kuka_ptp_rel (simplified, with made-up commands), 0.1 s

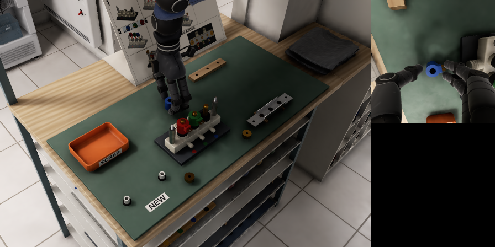R joints 111 17 -122 86 -66 24 -6, 850 -60 38, -5 0 -100, -96 28 5, 48, tips 0 -36 177, 15 35 178, -15 34 178. Torso joints 604. Base. Camera 297 534 785, 44 -54 -72, -75 -66 4

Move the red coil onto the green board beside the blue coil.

PTP_REL {A1 0.74, A2 0.14, A3 0.34, A4 0.24, A5 -0.61, A6 0.53, A7 -0.05}
GRIP(48.7)
